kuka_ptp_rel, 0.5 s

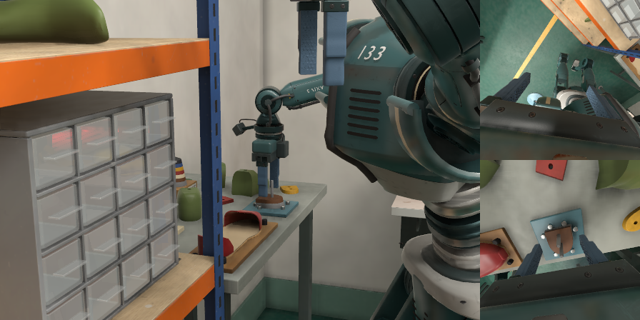R joints 93 126 -109 113 -99 75 16, 161 -570 55, 0 -1 -100, -46 -89 0, 73. L joints 125 55 -68 127 -39 113 -92, 226 201 399, 0 -1 -100, 0 -100 1, 110. Torso joints 384. Base. Camera 394 908 460, -11 -97 -22, -99 11 -1

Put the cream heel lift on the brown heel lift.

R: PTP_REL {A1 0.49, A2 -11.74, A3 8.62, A4 3.45, A5 3.93, A6 8.74, A7 48.94}
L: PTP_REL {A1 0.36, A2 -0.25, A3 0.13, A4 -0.56, A5 0.34, A6 0.37, A7 0.06}
SET_torso({t1 -3.3})
